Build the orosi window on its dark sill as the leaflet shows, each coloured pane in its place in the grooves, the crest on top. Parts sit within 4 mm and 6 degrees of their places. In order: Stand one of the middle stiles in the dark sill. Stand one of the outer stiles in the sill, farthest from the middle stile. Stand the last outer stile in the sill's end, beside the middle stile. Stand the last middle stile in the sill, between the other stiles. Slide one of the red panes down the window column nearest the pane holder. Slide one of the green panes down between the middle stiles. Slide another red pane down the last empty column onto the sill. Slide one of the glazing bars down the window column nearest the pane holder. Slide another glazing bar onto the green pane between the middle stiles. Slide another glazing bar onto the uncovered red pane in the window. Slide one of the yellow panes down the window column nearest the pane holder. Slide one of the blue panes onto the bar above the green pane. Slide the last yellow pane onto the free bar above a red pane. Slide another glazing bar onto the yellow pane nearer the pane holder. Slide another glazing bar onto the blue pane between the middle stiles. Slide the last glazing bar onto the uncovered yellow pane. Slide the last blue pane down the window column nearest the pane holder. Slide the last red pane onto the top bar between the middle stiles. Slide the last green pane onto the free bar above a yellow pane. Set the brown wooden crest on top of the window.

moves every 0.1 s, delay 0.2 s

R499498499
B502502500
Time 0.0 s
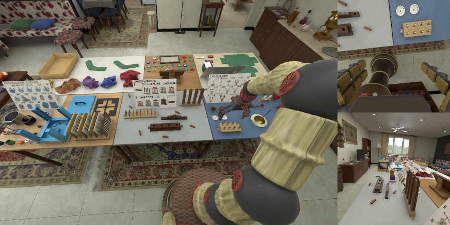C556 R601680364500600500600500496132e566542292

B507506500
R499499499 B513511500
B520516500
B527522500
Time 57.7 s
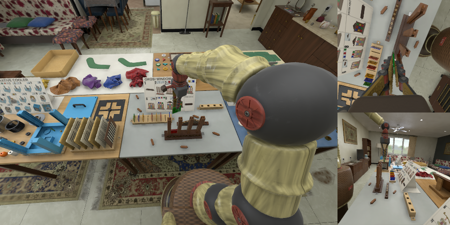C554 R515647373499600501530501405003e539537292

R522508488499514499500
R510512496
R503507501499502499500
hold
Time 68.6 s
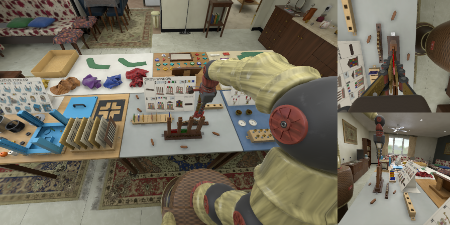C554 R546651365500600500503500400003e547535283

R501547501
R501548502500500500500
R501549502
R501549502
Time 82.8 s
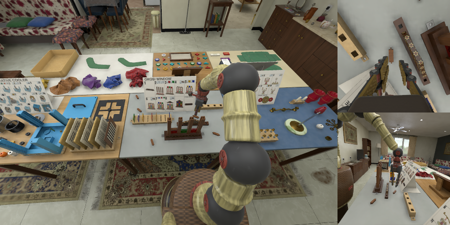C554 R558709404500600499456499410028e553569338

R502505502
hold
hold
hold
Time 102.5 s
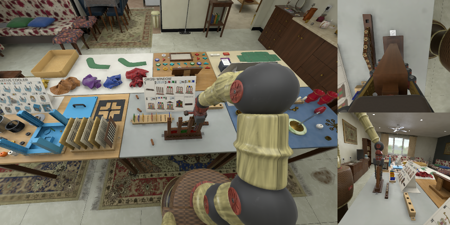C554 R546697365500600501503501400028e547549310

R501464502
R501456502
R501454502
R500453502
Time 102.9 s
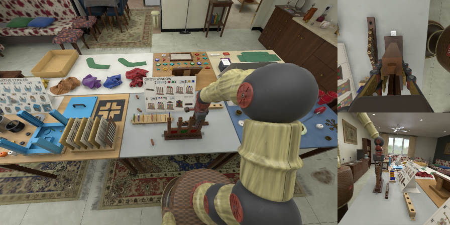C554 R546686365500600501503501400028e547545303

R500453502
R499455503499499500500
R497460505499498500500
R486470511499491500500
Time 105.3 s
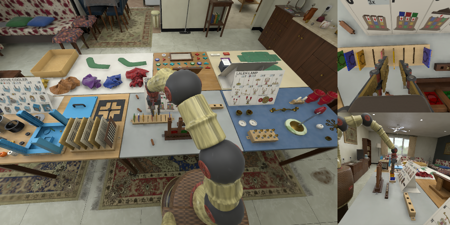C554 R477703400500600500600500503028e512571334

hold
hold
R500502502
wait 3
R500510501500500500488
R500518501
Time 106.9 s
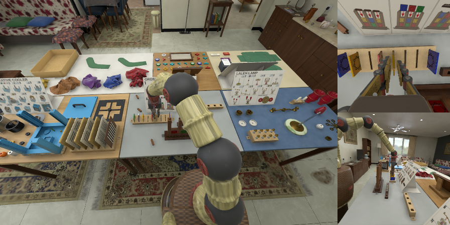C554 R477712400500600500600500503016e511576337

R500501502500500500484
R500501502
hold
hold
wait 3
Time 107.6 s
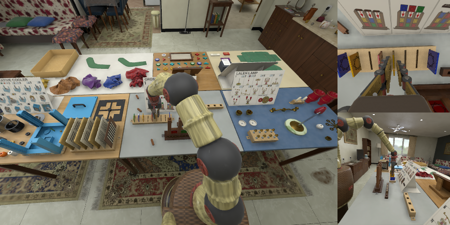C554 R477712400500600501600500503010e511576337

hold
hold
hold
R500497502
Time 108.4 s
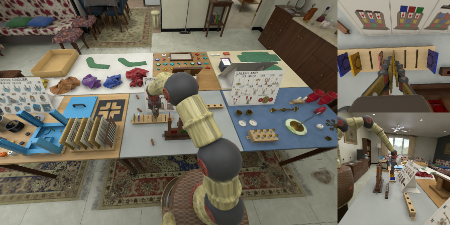C554 R477710400500600501600500503003e511575336

R515453489499519500500
R522450483499527500500
R526449479499533500500
R528450477499537499500
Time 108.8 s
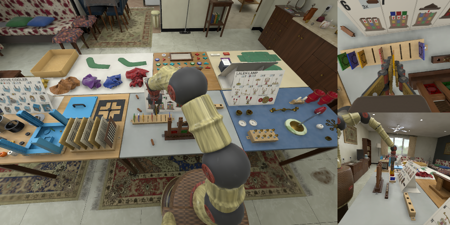C554 R480694397499600501599501489003e516565329

R529451476498538499500
R529452476498539499500
R529453475499539500500
R530453473499539500500
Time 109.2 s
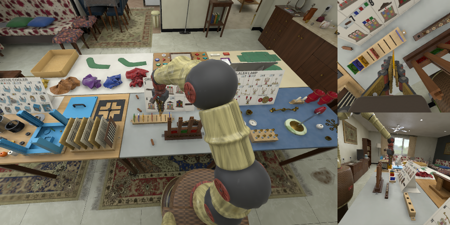C554 R490673388500600501583501444003e525550314

R531455470499540500500
R530462469498538499500
R527474469498534499500
R521489475498526499500
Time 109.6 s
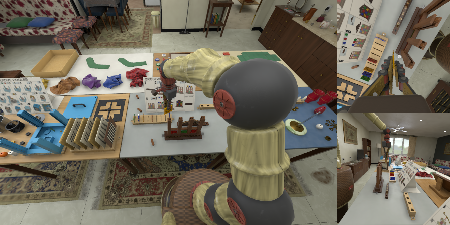C554 R501654376499600502542502409003e534539297

R513503484499517499500
R506509493499508499500
R502507499499503500500
hold
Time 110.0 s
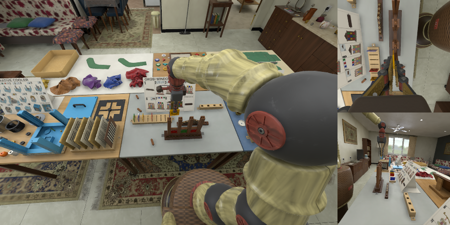C554 R509647366500600501505501400003e539535286

R501500501
hold
hold
hold
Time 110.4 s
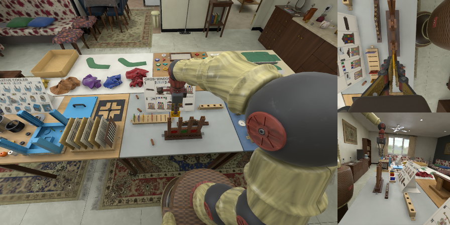C554 R510649364500600500503500400003e539535285

R500500502
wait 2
R501505502
R501511502500500499500
R500517502
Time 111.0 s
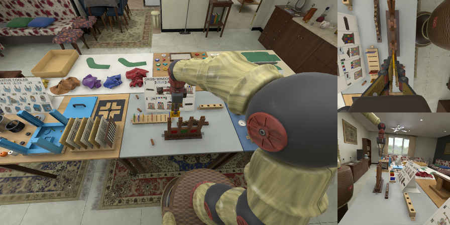C554 R510649364500600500503500400003e539535285

R500521502
R500530501
R501538501
R500545501
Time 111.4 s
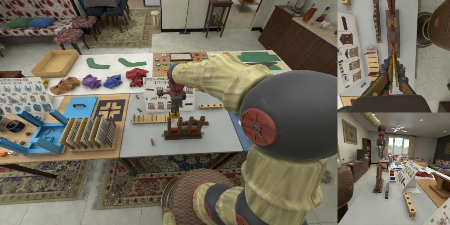C554 R510655364501600500503500400003e538536288

R500547502
R500547502
R501544502
R501534501
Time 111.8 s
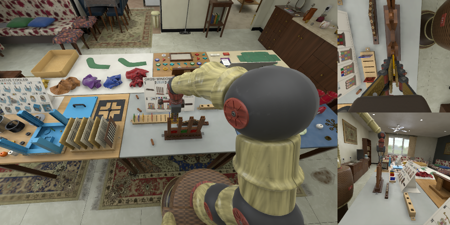C554 R510672364501600500503500400003e535541296

R501522501
hold
R501503501
R500501502
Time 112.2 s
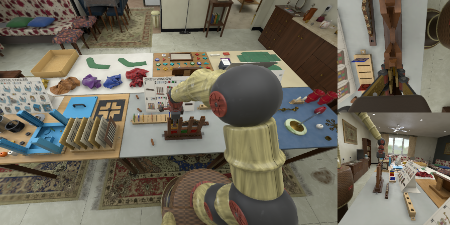C554 R510686364501600500503500400003e533545303

hold
hold
hold
R501501502499500500510
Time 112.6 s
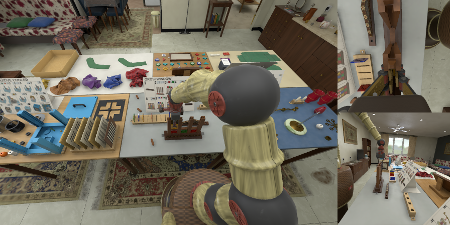C554 R510686364501600501503501400003e533546303

Re503485477
hold
hold
hold
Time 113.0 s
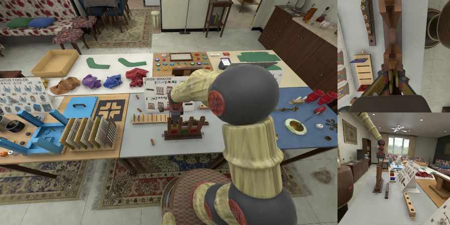C554 R510686364501600500503500400003e533546304

hold
R500499501
R500492501
R500483502
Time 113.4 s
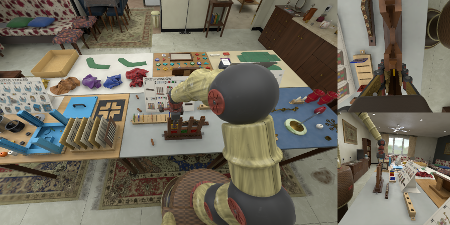C554 R510686364501600500503500400016e533545304

R501469502
R501458502
R501452502
R500454503500499500500
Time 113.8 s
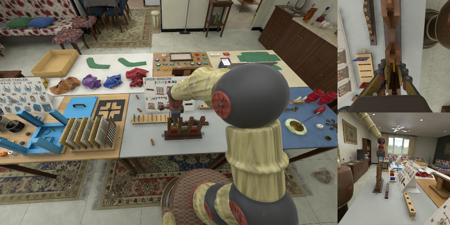C554 R510680364501600500503500400016e534543300

R499461508500495500500
R497472515499488500500
R496492526499476500500
R494510537499465500500
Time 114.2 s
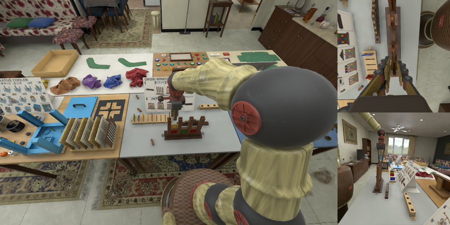C554 R510661365500600501505501400016e537537291

R493527541499458500500
R492536540500456500500
R493542536500455500500
R493545535501455501500
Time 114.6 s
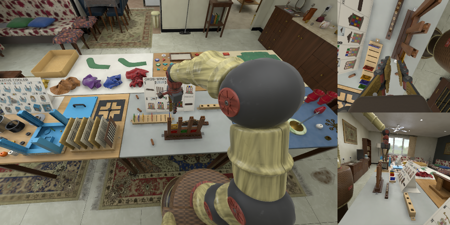C554 R508662377500600500547500412016e534541302

R493549535501456501500
R493552534501457501500
R494554531501460500500
R495554526501466500500
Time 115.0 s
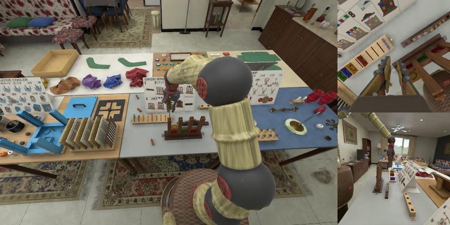C554 R505680391500600499590500455016e529552319

R497549517501479501500
R499542509502490501500
R501532504
R501524502501499500500
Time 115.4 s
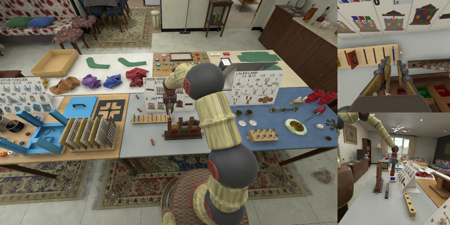C554 R503701400500600499600500500016e526566333

R500514502
R500507502
hold
hold
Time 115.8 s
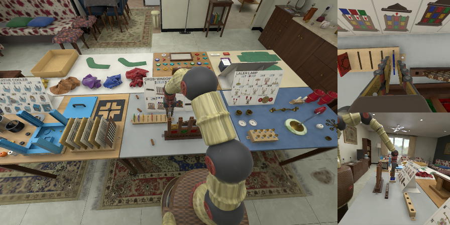C554 R503711401500600500600500503016e524572338

hold
R500501502500500500484
hold
hold
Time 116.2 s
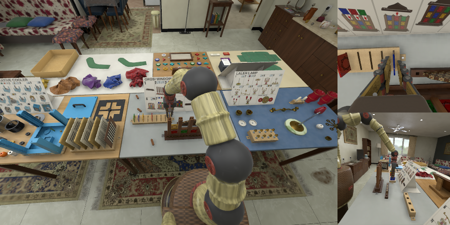C554 R503711401500600500600500503016e524572338

hold
hold
hold
hold
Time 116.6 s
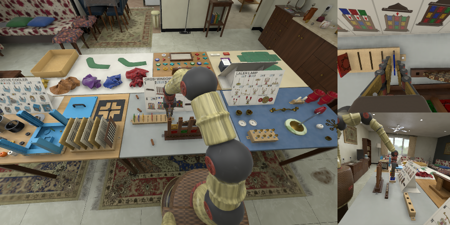C554 R503711401500600500600500503009e524572338

hold
hold
hold
R501497502
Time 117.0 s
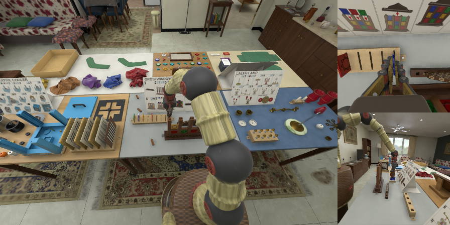C554 R503711401500600500600500503003e524572338

R501490502
R501480501500501500500
R502470499500503500500
R506461495500510500500
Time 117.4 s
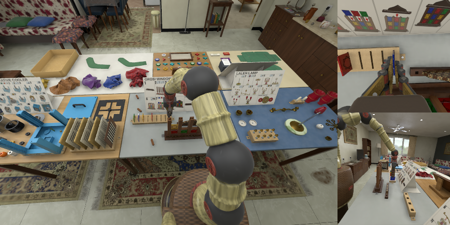C554 R503708401500600500600500503003e525571337

R511453489499519500500
R516450483499527500500
R519448480499533500500
R522449477499537500500
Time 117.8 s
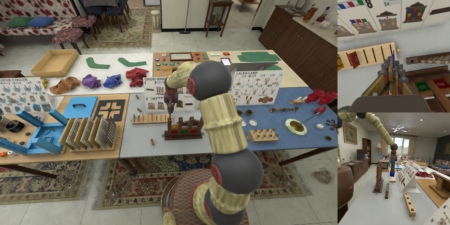C554 R506692397500600501599500485003e528561329

R523450476499538500500
R523451475499539500500
R522451474498540500500
R523452472498540500500
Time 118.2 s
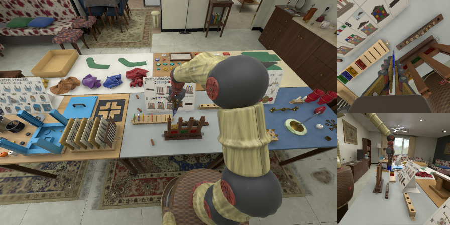C554 R514671387500600502579501439003e534547313

R524455470498540500500
R523463469499538500500
R521474469499534500500
R516489474498526499500
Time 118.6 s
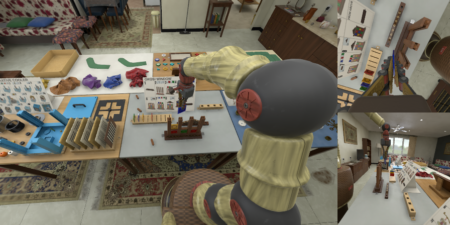C554 R523651375499600501535502406003e540538295

R510502483498516499500
R505508493499508499500
R502506499499503500500
R501502501
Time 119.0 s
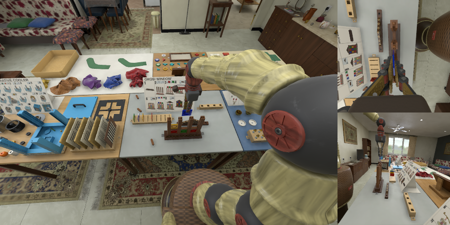C554 R528647366500600501504501400003e543534283

hold
hold
hold
R501506502501500500500
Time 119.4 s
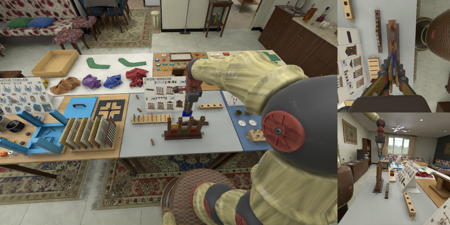C554 R528648365500600500503500400003e543534283

R501511502
R501516501501500500500
R500519502
R500529502
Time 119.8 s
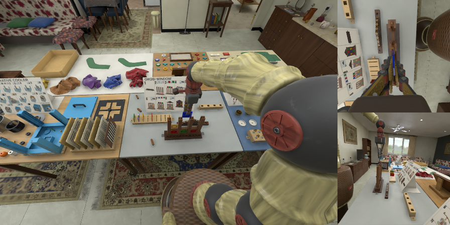C554 R528651365500600501503501400003e543534283

R500538502
R501545502
R501547502
R501547501
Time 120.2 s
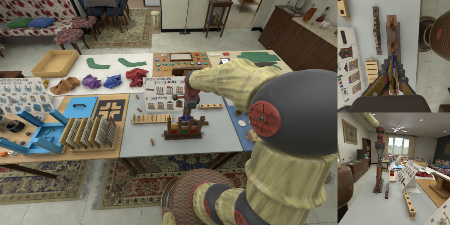C554 R528664365500600501503501400003e542537288

R501544502
R501534502
R501522502
R500510501
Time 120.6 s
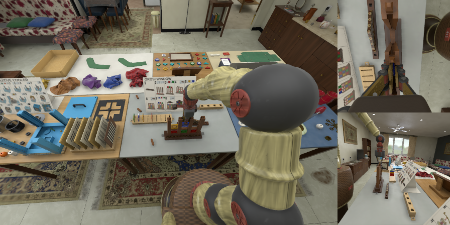C554 R528682365500600501503501400003e541542299

hold
hold
hold
R501501503
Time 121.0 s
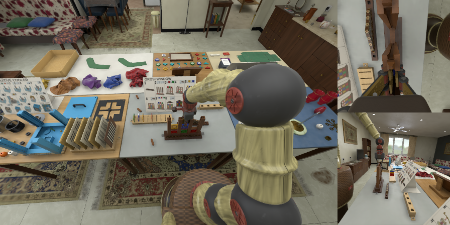C554 R528686365500600502503502400003e540544302

hold
hold
R502502502
hold
hold
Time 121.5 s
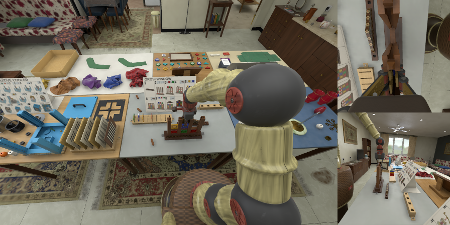C554 R528686365500600502503502400003e540544302

hold
R501502502500500500510
hold
hold
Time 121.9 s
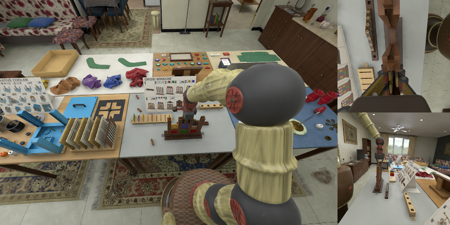C554 R528686365499600502503502400003e540544302

hold
hold
hold
R500499502
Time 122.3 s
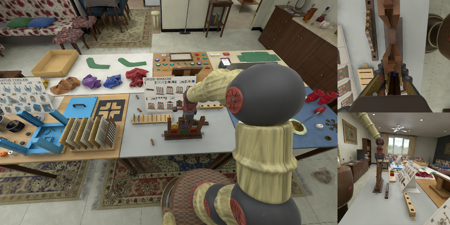C554 R529686365499600502503502400016e540544302

R500492502
R500482502
R501468502
R501458502
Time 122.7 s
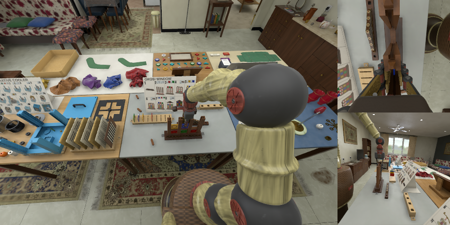C554 R528684365499600502503502400016e541544301

R501453501
R500454502
R494460505499497500500
R485469510499492500500
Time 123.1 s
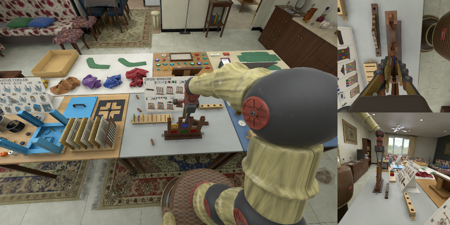C554 R528667365499600502503502400016e542538292

R467484518499482499500
R452498524499474499500
R443514526499469499500
R442525527499468500500
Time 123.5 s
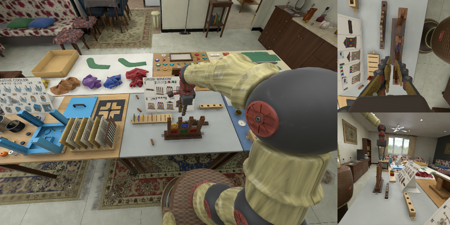C554 R519656370500600502519502402016e541536289

R443531525499467501500
R444533524500467501500
R445534523500468501500
R445535524500468501500
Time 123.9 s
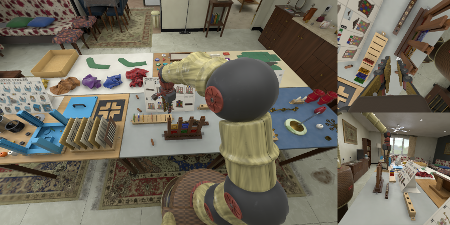C554 R497665379501600500560500420016e531543304

R445536524500468502500
R445537524500468502500
R445538524500469501500
R447539524501469501500
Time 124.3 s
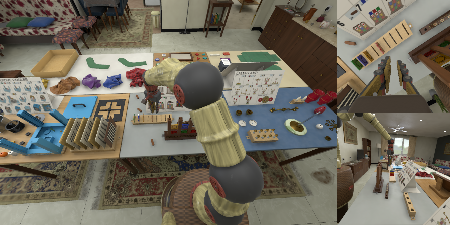C554 R475679388501600500589499454016e518554318

R452542521501472502500
R460545518501476502500
R474544512501485501500
R488540507501492501500
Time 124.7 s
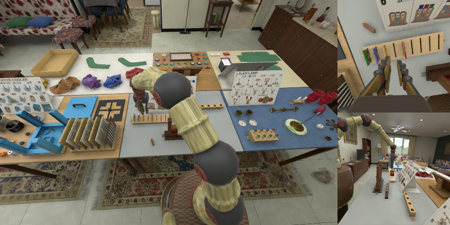C554 R455695397501600499600499492016e504570329

R497532503
R500525502
R500515502
hold
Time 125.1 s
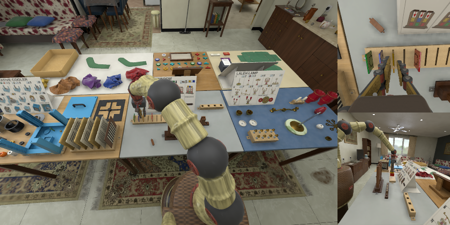C554 R450709399500600500600500503016e498581335

R500502502
hold
hold
hold
